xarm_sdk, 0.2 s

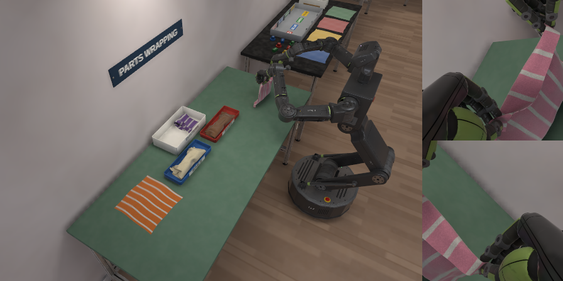R 590 -89 196, 14 0 -99, 97 20 14, 0, tips 15 38 125, 22 50 126, 4 49 126, -13 47 121, -28 49 109. L 590 92 197, 13 0 -99, -81 58 -11, 0, tips 16 -42 122, 20 -57 125, 4 -56 124, -12 -52 122, -28 -54 109. Base. Camera -4 1684 1407, 37 -58 -73, -85 -53 -1
right.set_servo_cartesian([589.5, -88.7, 196.0, 172.2, 1.6, 101.4])
right.set_gripper_position(0)
right.move_thumb(15.2, 38.3, 124.9)
right.move_index(22.3, 50.3, 125.7)
right.move_middle(4.4, 48.7, 125.9)
right.move_ring(-12.6, 46.6, 121.2)
right.move_little(-28.0, 49.3, 109.3)
left.set_servo_cartesian([589.7, 92.5, 196.8, -173.7, 4.4, -124.9])
left.set_gripper_position(0)
left.move_thumb(15.7, -42.2, 121.9)
left.move_index(20.2, -57.4, 124.6)
left.move_middle(3.7, -55.8, 124.2)
left.move_ring(-12.1, -52.3, 121.7)
left.move_little(-27.6, -54.3, 109.1)
base.move(0.0, 0.0, 0.0)

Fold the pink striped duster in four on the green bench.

right.set_servo_cartesian([575.0, -88.6, 183.8, 174.2, 1.2, 101.4])
right.set_gripper_position(4)
right.move_thumb(16.7, 58.2, 117.3)
right.move_index(19.9, 38.0, 120.5)
right.move_middle(4.8, 42.0, 122.5)
right.move_little(-27.9, 49.8, 109.3)
left.set_servo_cartesian([575.2, 92.6, 185.6, -175.4, 3.2, -125.0])
left.set_gripper_position(2)
left.move_thumb(17.0, -51.5, 118.0)
left.move_index(20.0, -49.6, 121.8)
left.move_middle(4.0, -53.8, 123.1)
left.move_little(-27.5, -54.3, 109.1)
base.move(0.1, 0.1, 0.0)
